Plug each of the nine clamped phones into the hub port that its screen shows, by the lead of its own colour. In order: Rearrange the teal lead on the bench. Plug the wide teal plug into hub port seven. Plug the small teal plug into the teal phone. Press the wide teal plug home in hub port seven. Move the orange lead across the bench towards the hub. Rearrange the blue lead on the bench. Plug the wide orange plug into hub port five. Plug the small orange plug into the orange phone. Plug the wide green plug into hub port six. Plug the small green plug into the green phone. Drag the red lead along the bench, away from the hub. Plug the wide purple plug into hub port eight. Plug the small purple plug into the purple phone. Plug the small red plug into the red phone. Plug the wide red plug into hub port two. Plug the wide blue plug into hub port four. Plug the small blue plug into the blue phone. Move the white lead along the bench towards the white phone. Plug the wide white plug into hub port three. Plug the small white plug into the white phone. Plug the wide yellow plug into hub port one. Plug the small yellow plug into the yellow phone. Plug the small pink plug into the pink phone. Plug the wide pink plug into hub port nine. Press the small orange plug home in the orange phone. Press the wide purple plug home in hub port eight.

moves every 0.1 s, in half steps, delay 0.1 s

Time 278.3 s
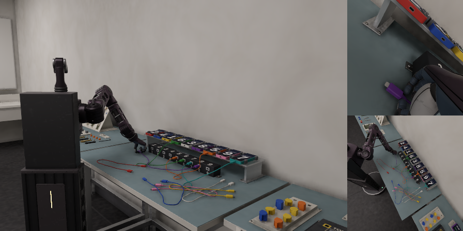C510 R446638709500600500590500543003t515528591i516550592m506536562r492534556l482533550e390539702

Ri500495500
Rt500497500i500495500
Ri501495500
Rt500506497i501495497r500500499l500500499
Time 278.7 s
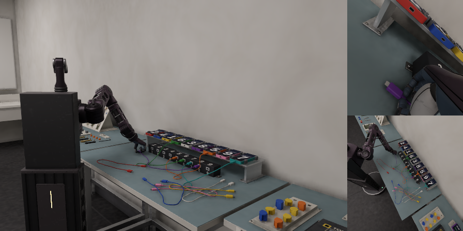C510 R446638709500600500590500543001t515527591i516544592m506536562r492534556l482533550e390539702

Rt501513494i502491493m500500498r500500497l500500498
Rt501516493i502490492m500500497l501500498
R498502500l501501498
R498504500i502489493m500500497r500500498l501501498
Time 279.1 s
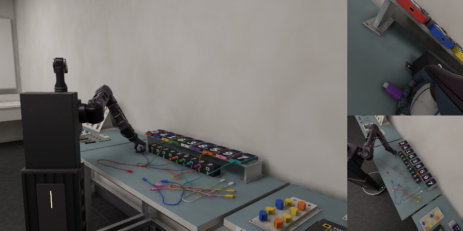C510 R446638709500600500590500543000t514531590i516543591m506536559r492534553l482533548e390539702

R498504498t502513493m500500497r500500498
Rt502514492i502487491r500500498l500500498
R498496498m500500497r500500498l500500498
R498484498r500500498
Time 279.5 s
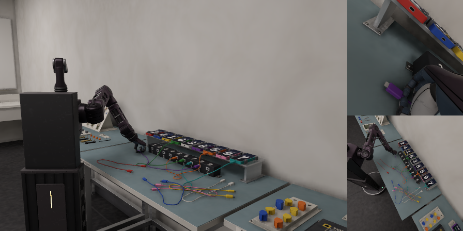C510 R446638709500600500590500543000t514531590i516543591m506537556r492534551l482534545e390539702

R498470500t502515492m500500498r500500498l500500498e503466490
R498458500e506454487
R498456498i502487491m500501498r500501498l500501499e506452485
R498456498e506450483
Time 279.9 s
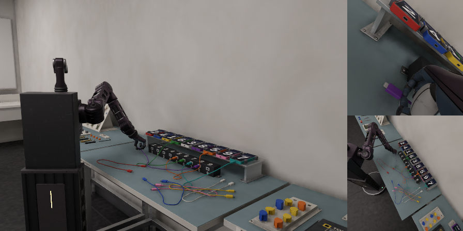C510 R446631709500600500590500543000t514531590i516544591m506537554r492534549l482534544e391531700

R498460498e508454481
R498464500e506462483
R498474498e506474487
Ri503486490r499501499l500501499
